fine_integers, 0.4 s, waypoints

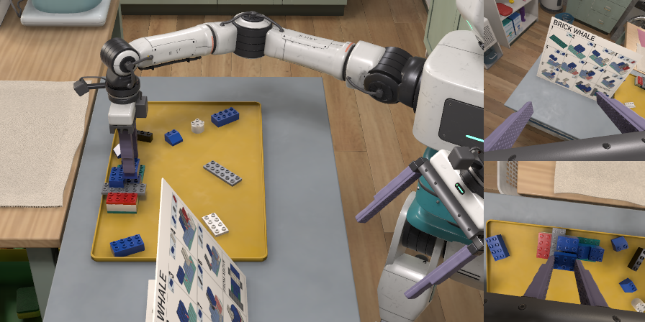R 331 -700 98, 0 0 -100, -88 -47 0, 40. L 541 -53 323, 38 -53 -76, -51 -81 30, 128. Base. Camera 1401 172 1185, -68 -38 -62, -49 87 1
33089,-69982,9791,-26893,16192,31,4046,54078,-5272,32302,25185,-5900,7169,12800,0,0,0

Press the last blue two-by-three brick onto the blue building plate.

33038,-69976,9649,-26890,16212,33,3047,54112,-5296,32256,25192,-5901,7174,12800,-3,-4,-5
